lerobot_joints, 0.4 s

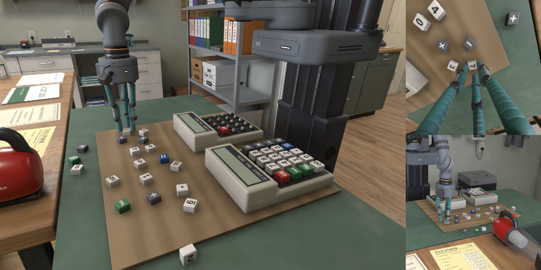R joints 35 -41 59 93 -8 32 75, 593 -48 33, 1 1 -100, 98 21 1, 28. Torso joints 880. Camera 663 676 328, -37 -83 -43, -91 41 0
{"j1.pos": 35.3, "j2.pos": -41.1, "j3.pos": 58.5, "j4.pos": 93.0, "j5.pos": -7.5, "j6.pos": 32.4, "j7.pos": 74.9, "grip.pos": 21, "t1.pos": 879.6}

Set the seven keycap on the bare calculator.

{"j1.pos": 35.5, "j2.pos": -41.4, "j3.pos": 56.8, "j4.pos": 94.2, "j5.pos": -7.7, "j6.pos": 33.1, "j7.pos": 75.0, "grip.pos": 18, "t1.pos": 879.6}
